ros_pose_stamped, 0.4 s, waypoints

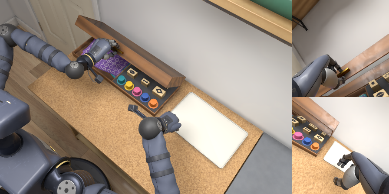R 442 -337 143, 0 0 -100, 98 -18 0, 37, tips 15 20 125, 24 73 125, 6 73 126, -10 40 66, -21 39 59. L 610 30 203, 72 -6 -69, -69 6 -72, 5, tips 15 -32 124, 15 -61 125, 6 -44 75, -10 -40 66, -21 -39 59. Base. Camera 55 -492 1081, 43 27 -86, 57 -82 2
right_pose: {position: {x: 0.4423, y: -0.3367, z: 0.1431}, orientation: {x: 0.768, y: 0.640, z: 0.002, w: 0.001}}
right_gripper: {position: 0.0375}
right_thumb: {thumb_x: 0.0154, thumb_y: 0.0204, thumb_z: 0.1245}
right_index: {index_x: 0.0237, index_y: 0.0726, index_z: 0.1253}
right_middle: {middle_x: 0.0061, middle_y: 0.0732, middle_z: 0.1256}
right_ring: {ring_x: -0.0096, ring_y: 0.0405, ring_z: 0.0661}
right_little: {little_x: -0.0213, little_y: 0.0386, little_z: 0.0595}
left_pose: {position: {x: 0.6099, y: 0.0303, z: 0.2029}, orientation: {x: -0.621, y: 0.677, z: -0.289, w: 0.268}}
left_gripper: {position: 0.0053}
left_thumb: {thumb_x: 0.0151, thumb_y: -0.0319, thumb_z: 0.1244}
left_index: {index_x: 0.0154, index_y: -0.0608, index_z: 0.1254}
left_middle: {middle_x: 0.0062, middle_y: -0.0435, middle_z: 0.0748}
left_ring: {ring_x: -0.0101, ring_y: -0.0402, ring_z: 0.0665}
left_little: {little_x: -0.0210, little_y: -0.0394, little_z: 0.0594}
base: {forward: 0.0000, left: 0.0000, turn_left: 0.000}

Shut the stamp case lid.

right_pose: {position: {x: 0.4422, y: -0.3372, z: 0.1425}, orientation: {x: 0.765, y: 0.644, z: 0.001, w: -0.001}}
right_thumb: {thumb_x: 0.0155, thumb_y: 0.0203, thumb_z: 0.1245}
right_index: {index_x: 0.0237, index_y: 0.0730, index_z: 0.1253}
right_middle: {middle_x: 0.0060, middle_y: 0.0733, middle_z: 0.1256}
right_ring: {ring_x: -0.0097, ring_y: 0.0405, ring_z: 0.0662}
right_little: {little_x: -0.0209, little_y: 0.0389, little_z: 0.0583}
left_pose: {position: {x: 0.5962, y: 0.0315, z: 0.1906}, orientation: {x: -0.610, y: 0.664, z: -0.320, w: 0.293}}
left_gripper: {position: 0.0052}
left_thumb: {thumb_x: 0.0150, thumb_y: -0.0320, thumb_z: 0.1244}
left_index: {index_x: 0.0145, index_y: -0.0609, index_z: 0.1250}
left_middle: {middle_x: 0.0061, middle_y: -0.0433, middle_z: 0.0740}
left_ring: {ring_x: -0.0102, ring_y: -0.0396, ring_z: 0.0660}
left_little: {little_x: -0.0214, little_y: -0.0391, little_z: 0.0593}
base: {forward: 0.0000, left: 0.0000, turn_left: 0.001}
